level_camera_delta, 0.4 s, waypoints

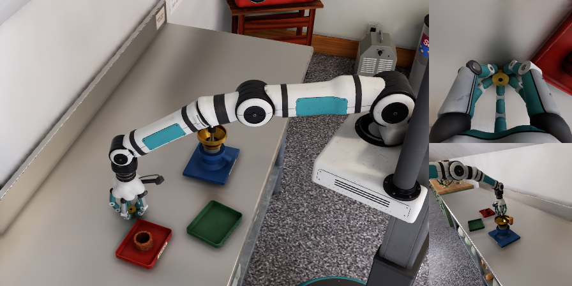R -259 1320 1189, 0 100 0, -73 0 -68, 31, tips 0 -23 147, 23 -7 147, 14 19 147, -14 19 147, -23 -7 147. Base. Camera 1335, 0 66 75, 100 0 0

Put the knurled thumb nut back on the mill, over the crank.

R500496501500497500480t500516491i478507487m488484488r514482487l521507487 B500500500
